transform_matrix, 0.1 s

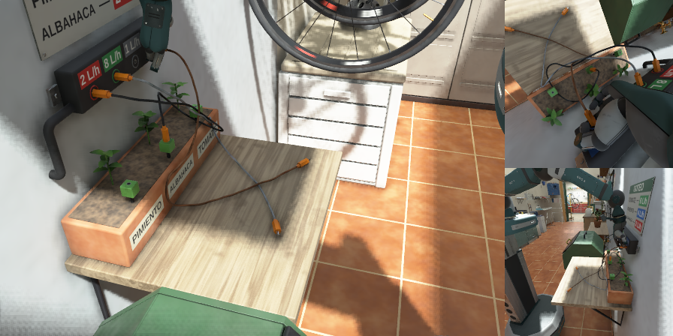R 771 -37 266, 43 -56 -71, -12 74 -66, 19, tips 17 23 106, 17 70 108, 6 44 68. Base. Camera 218 724 619, 34 -74 -58, -91 -41 -2
matrix: -0.895 -0.123 0.428 0.771 -0.369 0.742 -0.559 -0.037 -0.249 -0.659 -0.710 0.266; gripper: 0.019; thumb: 0.017 0.023 0.106; index: 0.017 0.070 0.108; middle: 0.006 0.044 0.068
base: 0.000 0.000 0.000

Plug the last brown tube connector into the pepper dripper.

matrix: -0.895 -0.123 0.429 0.767 -0.370 0.742 -0.559 -0.034 -0.249 -0.659 -0.710 0.270; gripper: 0.017; thumb: 0.017 0.025 0.107; index: 0.017 0.069 0.108; middle: 0.006 0.043 0.073
